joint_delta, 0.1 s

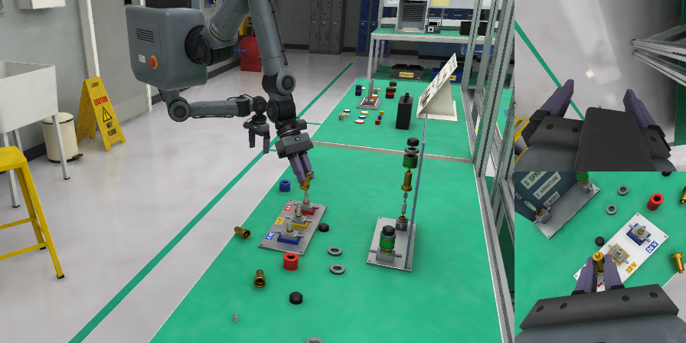R joints 9 135 -94 125 -7 -26 0, 24 -720 931, -4 -58 -81, -100 6 0, 18. L joints 12 -6 -24 82 -6 -95 31, 462 41 704, 0 0 -100, 0 -100 0, 94. Torso joints 393. Base. Camera -854 -1607 1468, 57 72 -39, 78 -62 0

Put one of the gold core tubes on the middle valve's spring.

R508464440508568359462482 L500500500499500500500500 B500500500
